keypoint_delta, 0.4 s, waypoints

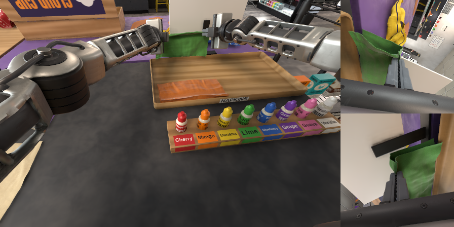R 148 227 662, -38 32 87, 4 94 -33, 2. L -35 240 654, 19 31 93, -4 -95 32, 2. Base. Head -8 48. Camera 366, 0 74 67, 100 0 0

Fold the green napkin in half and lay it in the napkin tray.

R500503500501505499500497502 L500503501499505499499496501 E499499
